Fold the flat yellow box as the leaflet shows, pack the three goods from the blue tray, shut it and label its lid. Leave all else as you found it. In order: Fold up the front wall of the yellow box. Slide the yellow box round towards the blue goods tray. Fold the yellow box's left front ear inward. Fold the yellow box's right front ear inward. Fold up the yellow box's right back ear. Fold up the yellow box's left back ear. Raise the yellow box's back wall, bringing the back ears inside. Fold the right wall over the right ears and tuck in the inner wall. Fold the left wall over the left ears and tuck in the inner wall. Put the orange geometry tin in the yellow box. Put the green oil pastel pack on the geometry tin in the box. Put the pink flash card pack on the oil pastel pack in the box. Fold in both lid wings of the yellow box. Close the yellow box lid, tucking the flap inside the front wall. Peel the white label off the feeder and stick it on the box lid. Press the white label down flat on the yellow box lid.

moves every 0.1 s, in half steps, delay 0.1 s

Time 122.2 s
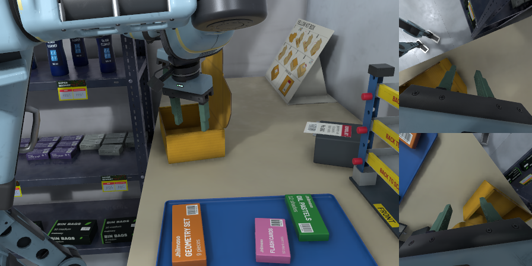C524 R494583446505599515416496554065e512504367 L477583530485599508555502584044e411531550

R502502500
hold
L500498498
hold
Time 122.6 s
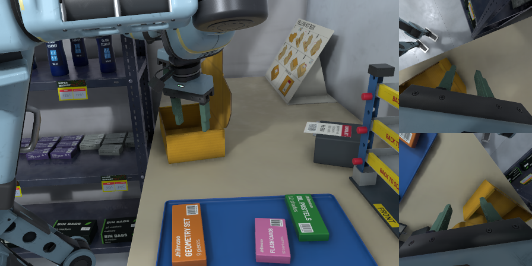C524 R495583446505599515416496554065e512505367 L477583530485599507554502584044e411531550

hold
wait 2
Le499522494
Le498538488
Le498542486
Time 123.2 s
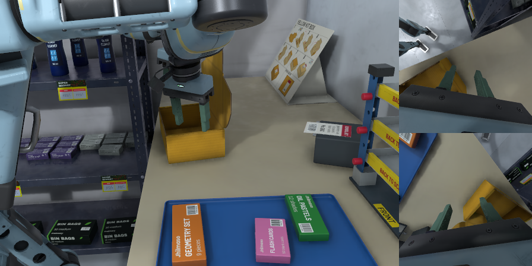C524 R495583446505599515416496554065e512505367 L477583530486599507554502584044e411532549

Le501538484
Le501540482
Le501538480
hold
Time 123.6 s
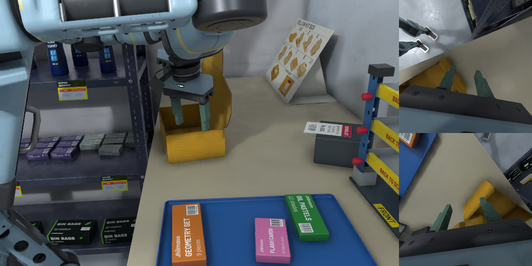C524 R495583446505599515416496554065e512505367 L477583530486599507554502584044e411541546

Le501512494
L500500502
hold
hold
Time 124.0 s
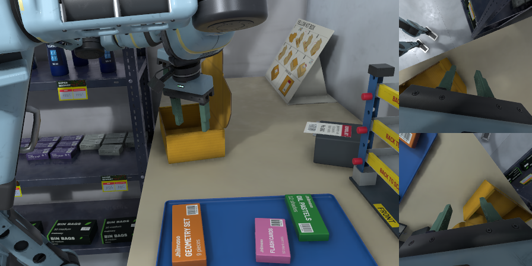C524 R495583446505599515416496554065e512505367 L477583530485599507554502584044e411545544

hold
R498508463
R496516426
R496518412498494500500
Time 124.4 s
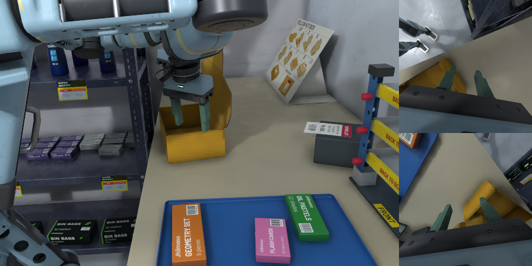C524 R495584443505599515416496554065e512505364 L477583531486599507554502584044e411545544

R496518412496486499500e490496425
R496518414494478501500
R496516416492472501500
R496516414492470501500
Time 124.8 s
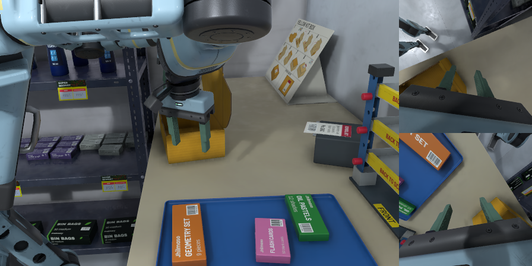C524 R494588424504599513411497546065e510505347 L477583530486599507554502584044e411545544

R496518412492470501500
R496518414492470501500
R496518414490468498500
R496518414490468500500
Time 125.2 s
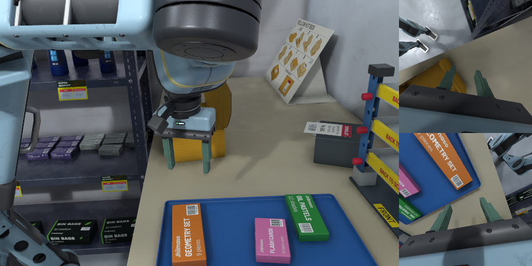C524 R493591405501600509403499524065e505506330 L477583530486599507554502584044e411545544

R496516416492470501500e455516428
R498514429492470501500e458522436
R497512443492470501500e467518456
R499506469494482499500e483510479
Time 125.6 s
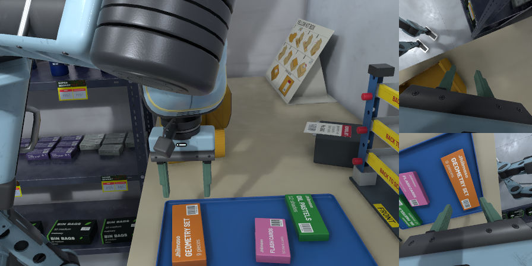C524 R493595388500600503400500501065e496510315 L477583530486599507554502584044e411544544

R499500492 L500500500
hold
hold
hold
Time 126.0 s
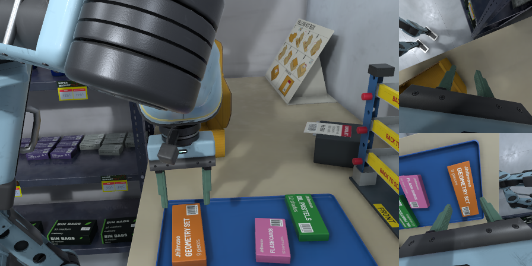C524 R492596384500600500400500493065e493511312 L477583530486599507554502584044e411545544

hold
hold
R502500500
hold
R502500500
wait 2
R500526498500498500503
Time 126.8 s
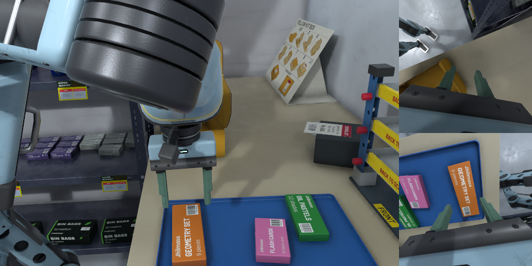C524 R493596384500600500400500493065e493511312 L477583530486599507554502584044e411545544

R499554496
R499564496500500500500
R500560498
R500548498e504526511
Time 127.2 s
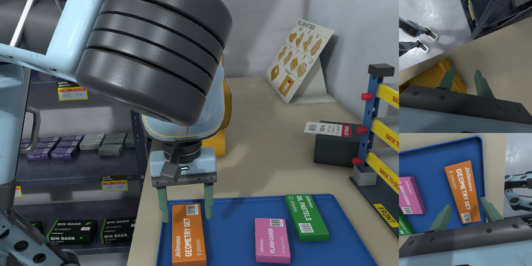C524 R493605383500600500400500493068e495514315 L477583530486599507554502584044e411545544

R498532498e499524506
R500516498e498514502
hold
hold
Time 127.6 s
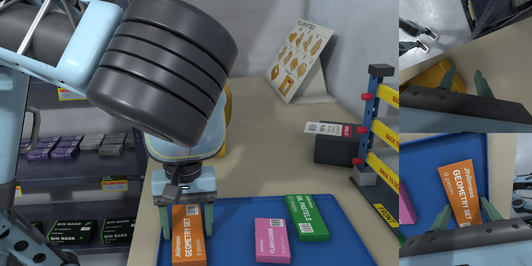C524 R492613383500600500400500493068e496519316 L477583530486599507554502584044e411545544

R500498500500500500497
hold
R500500500500500500497
hold
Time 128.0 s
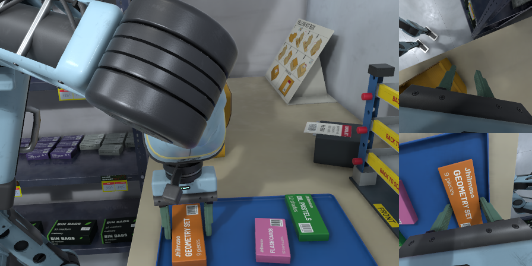C524 R493612383500600500400500493065e495519316 L477583530486599507554502584044e411545544

R500500500500500500497
hold
R500500500500500500497
hold
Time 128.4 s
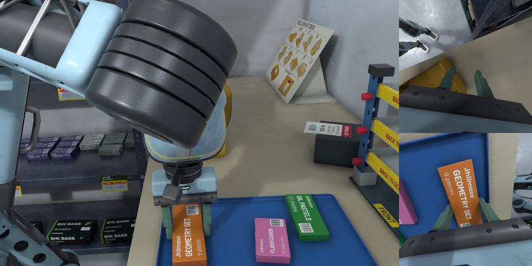C524 R493612383500600500400500493059e495519316 L477583530486599507554502584044e411545544

R500500500500500500497
hold
R500494500
R500460500
R501422504
